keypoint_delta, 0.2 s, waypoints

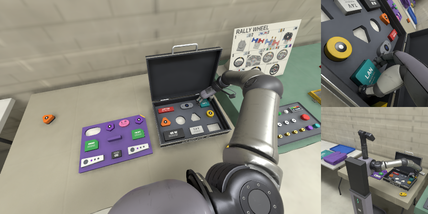R 267 625 434, 6 100 2, -98 7 -21, 49, tips 14 7 105, 20 68 105, 6 68 105, -8 36 47. Base. Head -14 57. Camera 663, 0 84 54, 100 0 0

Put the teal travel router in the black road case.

R500501500486500497515498503t500505500i500498500m500498500r500500500 B500500500
